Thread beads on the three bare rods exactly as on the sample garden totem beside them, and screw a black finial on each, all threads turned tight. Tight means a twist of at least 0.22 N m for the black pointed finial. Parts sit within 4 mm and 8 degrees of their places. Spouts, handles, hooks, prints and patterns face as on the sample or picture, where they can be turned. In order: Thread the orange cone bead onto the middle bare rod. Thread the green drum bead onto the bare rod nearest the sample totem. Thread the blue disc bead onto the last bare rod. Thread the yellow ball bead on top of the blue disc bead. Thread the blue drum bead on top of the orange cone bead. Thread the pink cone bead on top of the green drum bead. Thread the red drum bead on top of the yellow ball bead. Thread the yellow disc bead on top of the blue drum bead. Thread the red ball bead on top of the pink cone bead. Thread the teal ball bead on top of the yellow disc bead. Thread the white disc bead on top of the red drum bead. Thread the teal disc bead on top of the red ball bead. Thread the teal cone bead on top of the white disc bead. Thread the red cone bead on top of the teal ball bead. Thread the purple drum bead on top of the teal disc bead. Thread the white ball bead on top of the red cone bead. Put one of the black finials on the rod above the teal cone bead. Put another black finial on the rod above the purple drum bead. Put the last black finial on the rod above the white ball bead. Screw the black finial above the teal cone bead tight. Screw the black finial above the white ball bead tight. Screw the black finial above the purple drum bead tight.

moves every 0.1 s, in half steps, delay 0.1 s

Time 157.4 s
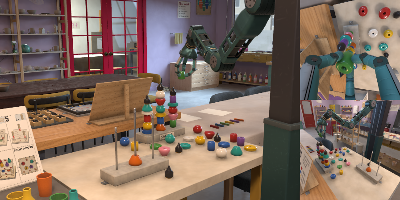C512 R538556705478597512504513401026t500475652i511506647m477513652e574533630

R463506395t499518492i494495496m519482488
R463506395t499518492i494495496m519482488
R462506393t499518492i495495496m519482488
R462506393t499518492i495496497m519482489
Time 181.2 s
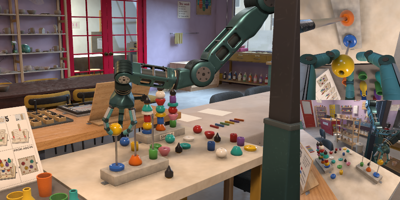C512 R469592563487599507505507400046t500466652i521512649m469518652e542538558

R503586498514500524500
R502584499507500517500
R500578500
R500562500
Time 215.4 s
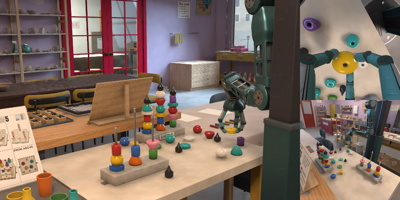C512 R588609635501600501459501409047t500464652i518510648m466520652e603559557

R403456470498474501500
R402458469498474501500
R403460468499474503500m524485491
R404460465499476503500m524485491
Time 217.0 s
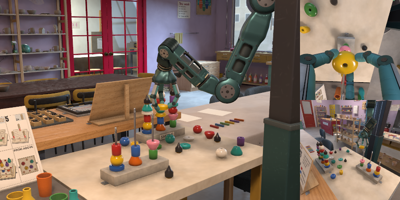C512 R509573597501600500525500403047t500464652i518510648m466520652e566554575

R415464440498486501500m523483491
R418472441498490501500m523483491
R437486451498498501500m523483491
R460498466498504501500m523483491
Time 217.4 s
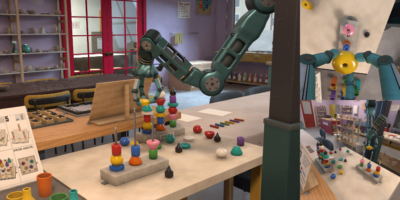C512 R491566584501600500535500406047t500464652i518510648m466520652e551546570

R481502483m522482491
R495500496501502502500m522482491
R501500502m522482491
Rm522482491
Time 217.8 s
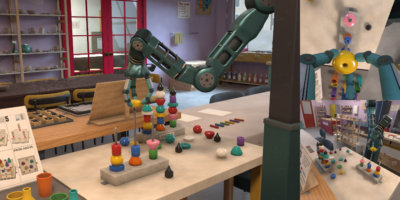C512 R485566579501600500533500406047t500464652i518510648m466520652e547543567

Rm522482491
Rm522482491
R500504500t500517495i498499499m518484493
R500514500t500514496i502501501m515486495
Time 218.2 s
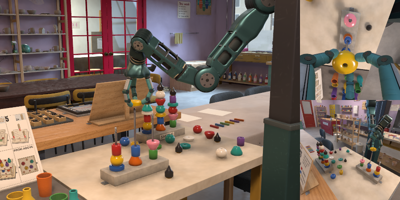C512 R485566579500600500533500406047t500464652i518510648m466520652e547543567

R500522500t500512497i504502502m513488496
R500526500t500511497i505503502m511489497
R500532500501500506500t500510498i502501501m511490497
R500542500503500517500t500509498i501501500m510491497
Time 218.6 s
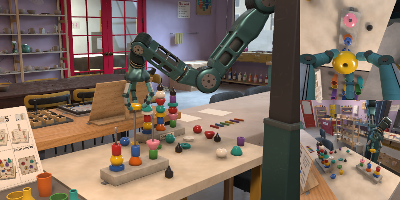C512 R485570579501600500533500406050t500464652i521512650m466520653e548544567

R504554500505500525500i501501500m510491497
R506564499505500534500m509492497
R504572500507500537500t500508498m509492498
R504574500507500537500m509492498
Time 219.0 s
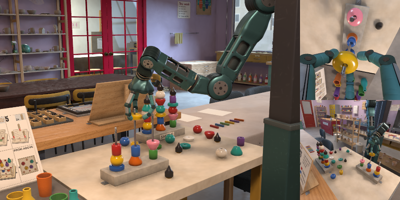C512 R485581579484599503532508406052t500463653i523513650m466520653e561552567

R502578499505500529500i501501500m509492498
R499586498m509492498
R500580500m508492497
R500564500m508493497
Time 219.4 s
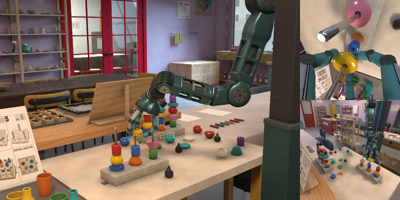C512 R485598579464593507529518406053t500463653i524514650m466520653e576557568

R500540500m508493497
R500516500m508493498
Rm508493498
Rm508493498
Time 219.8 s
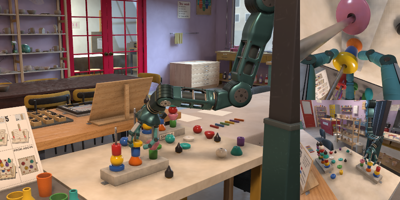C512 R485607579465593507529518406053t500463653i524514650m465520652e576557568

Rm508493498
R500502500t500504499m504496499
R502502499t500499500m501500500
R507490496i501501500m499500500
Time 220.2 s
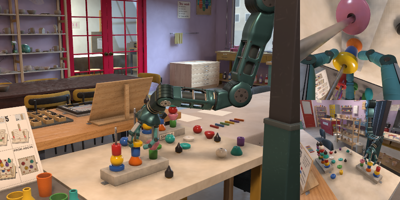C512 R485607579465593507529518406053t500463653i524514650m465520652e576557568

R513472495500498500500t500498500i502501500m499501500
R522450490t500499500i503502500m498501500
R532426487500498500500t500498500i503502500m497502500
R540412493501498497500t500493500i512507501m493504500
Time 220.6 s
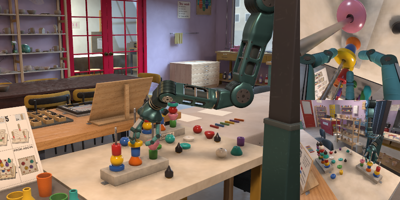C512 R488602578464593506530518406057t500461653i526515650m464521652e579558568

R543406503500498496500t500488500i517510502m489507500
R546408520499498494500t500487500i517510502m489506500
R547414542499500494500i512507501m494504500
R545430562499504494500m499501500
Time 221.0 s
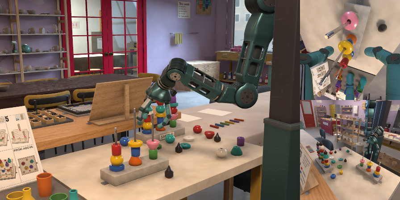C512 R497582579466594506532517407083t500450653i541524652m454526653e582558569

R539448581499506494500
R533466594499506494500
R526484602500506496500
R523498604500506496500
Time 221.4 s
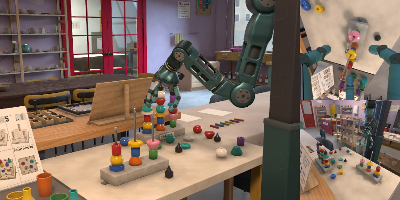C512 R506570595470595505530515406092t500446653i547527652m453527653e580558572

R521504605500508496500
R522508603501508495500
R524508602501508495500
R528508601500510496500
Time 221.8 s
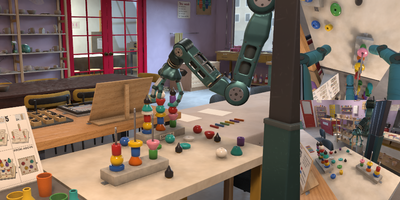C512 R511571618474596506525513404092t500446653i547527652m453527653e579558579

R532508601499510494500
R536510599499510494500
R538510598500510496500
R542510598500510496500
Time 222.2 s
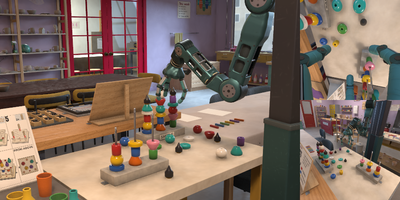C512 R517573639479598506519510402092t500446653i547527652m453527653e577556587

R546508596500510496500
R546508593499510494500
R550508591499510494500
R553510589499512494500
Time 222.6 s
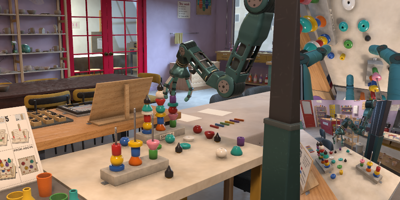C512 R527575660483598506513508401092t500446653i547527652m453527653e576553596

R556510590500512496500
R558508589499512494500
R559508586499512494500
R560512585499512494500
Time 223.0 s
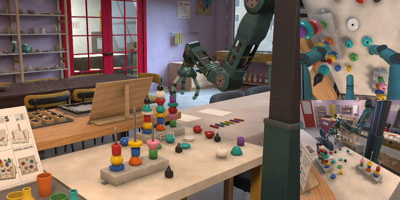C512 R539577680487599505504506400092t500446653i547527652m453527653e577549608

R559516584500512496500
R558518585500514496500
R558524585500514496500
R553532580500516496500
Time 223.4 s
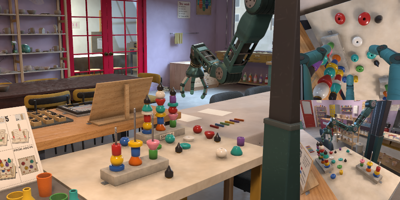C512 R552581698492600505495504400092t500446653i547527652m453527653e579543619

R549544573498518497500
R536548560501518497500
R522546538502516499500
R505534518502512499500
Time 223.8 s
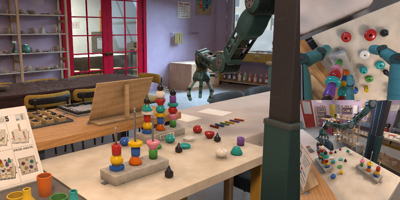C512 R562589714495600504483503401092t500446653i547527652m453527653e580533631

R500516504
hold
hold
hold
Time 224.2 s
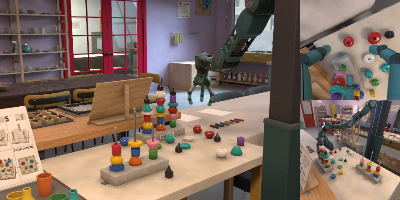C512 R563594717495600504478503403092t500446653i547527652m453527653e580531634

R500504500
R500514500e500512500
R500528500e500530500
R500542500e500542500
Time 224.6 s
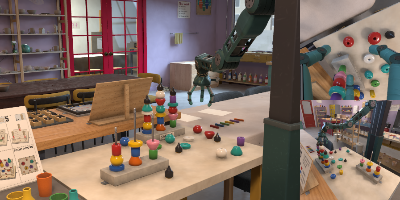C512 R563595717495600505478503403092t500446653i547527652m453527653e580532634

R498552501e500542500
R498554501e499540503
R500546500e500542500
R500540500e502544499
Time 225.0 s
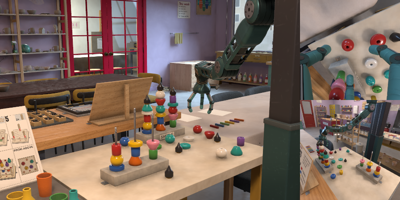C512 R563606717495600505478503403092t500446653i547527652m453527653e580540634

R500540500e500544500
R500542500e500544500
R500544500e500544500
R500544500e500544500
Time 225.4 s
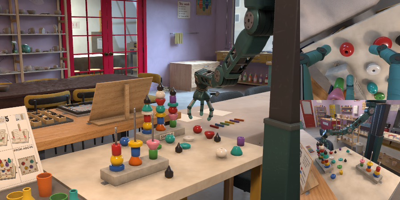C512 R563615717495600505478503403092t500446653i547527652m453527653e580550634

R500540500e502544499
R500530500e501544497
R500516500e501530497
hold
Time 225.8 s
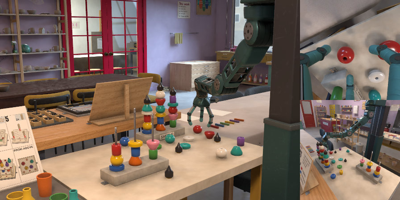C512 R563623717495600505478503403092t500446653i547527652m453527653e580559634

R500500500
hold
hold
R500504500i499500500
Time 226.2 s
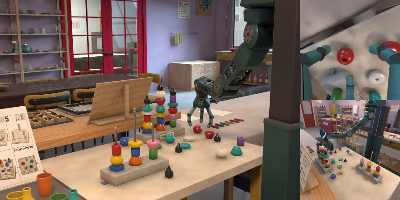C512 R563624717495600505478503403092t500446653i547527652m453527653e580561634

R501522497t500506500i494497500m505497500
R502538496t500511500i490494500m510494500
R502542496t500512500i489494500m510494500
R500536500t500512500i490494500m510494500
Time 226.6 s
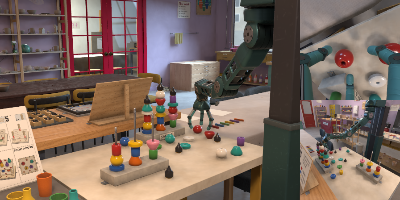C512 R563628716495600504478503403082t500451653i542524652m457525653e580561634

R500524500t500512500i490494500m511494500
R501512502t500505500i497498500m504498500
Rt500505499i494497499m506496499
Rt500507497i491495497m509495497
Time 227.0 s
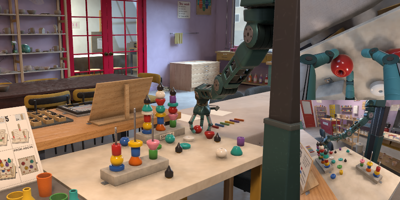C512 R563634716495600504478503403056t500464653i531518652m468519653e580559635

R499498498t500509497i489494497m512493496
R500494500
R498486501t500509498i494497499m511493497
R500478500
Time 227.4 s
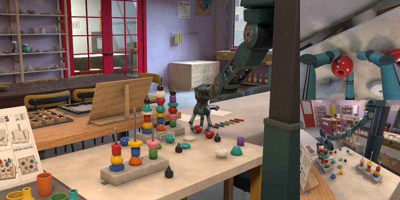C512 R563633716495600505478503403046t500466652i522513650m470518652e580559635

R499476498
R500476500
R500486500
hold
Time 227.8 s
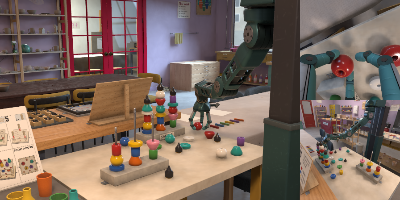C512 R563628716495600505478504403044t500466652i519511649m470518652e580560634

hold
hold
R500494500
R500484500e502486499
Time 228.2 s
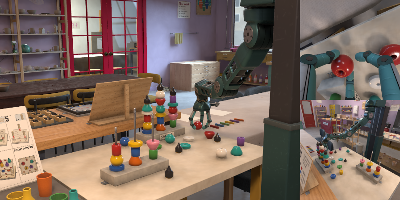C512 R563628716495600505478503403044t500466652i519511649m470518652e580561634

R499470498e500468500
R500454500e502458499
R499448498e501460497
R502450499e501460497
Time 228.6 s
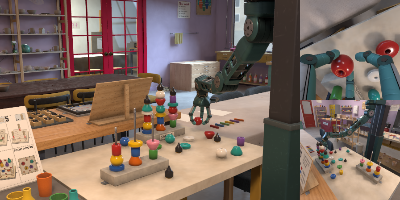C512 R563620716495600505478503403044t500466652i519511649m470518652e580555634

R500454500e502458499
R500460500e500458500
R500462500e500460500
R500460500e500460500
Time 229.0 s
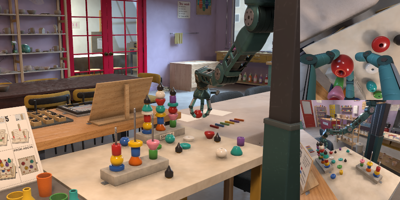C512 R563611716495600505478503403044t500466652i519511649m470518652e580546633

R500458500e500460500
R500466500e500458500
R500482500e501466502
R500494500e501484502
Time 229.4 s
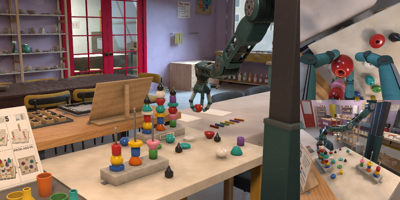C512 R563603716495600505478503403044t500466652i519511649m470518652e580538633

hold
hold
hold
R498498497
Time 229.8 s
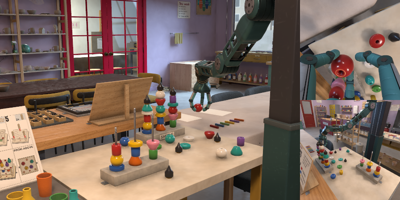C512 R563603716495600505478503403044t500466652i519511649m470518652e580536634

R491490480500496500500
R482480460500494500500
R470472435500492500500
R459470415500490500500
